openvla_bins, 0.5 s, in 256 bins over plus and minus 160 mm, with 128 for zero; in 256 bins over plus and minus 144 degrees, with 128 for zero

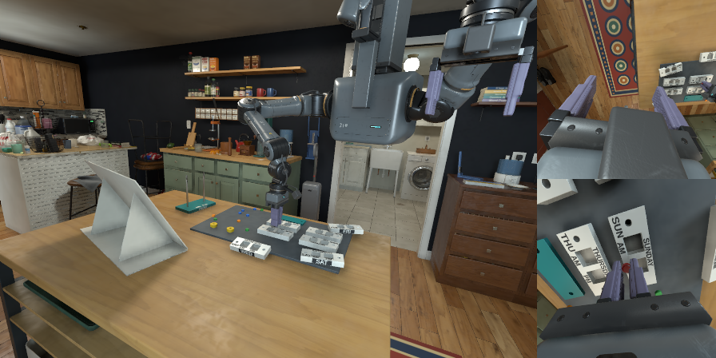R 30 167 954, -5 97 23, -52 17 -84, 14. L 337 -120 415, -5 97 23, -73 -19 66, 94. Base. Camera 432, 5 -97 -23

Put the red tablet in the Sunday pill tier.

140 143 109 128 124 127 35 128 128 128 128 128 128 255 128 128 128
